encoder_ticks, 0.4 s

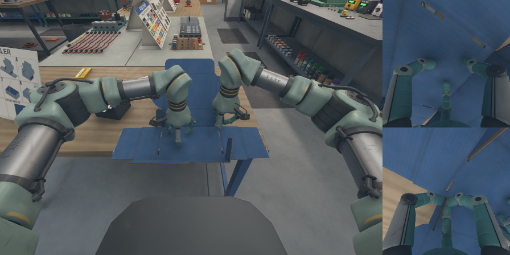R joints 84 26 -78 90 -139 120 110, 547 -119 50, 5 1 -100, -2 100 1, 0, tips 0 -11 131, 5 4 131, -6 4 131. L joints 87 18 -90 90 -129 108 98, 516 47 16, 2 1 -100, 49 87 1, 58, tips 0 42 146, 28 -16 144, -31 -18 145. Torso joints 253. Base. Head 0 46. Camera 104 1 490, 69 0 -72, 0 -100 0
2999,2344,1161,3067,461,3417,3295,0,0,-11,131,5,4,131,-6,4,131,3038,2253,1023,3074,585,3278,3168,58,0,42,146,28,-16,144,-31,-18,145,253,0,0,2048,2049,2571

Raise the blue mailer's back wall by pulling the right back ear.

2940,2386,1167,3216,385,3382,3412,4,0,3,122,-12,-7,115,12,-7,115,3022,2254,1022,3069,586,3268,3165,70,0,42,146,37,-22,147,-37,-21,146,253,0,0,2048,2049,2571
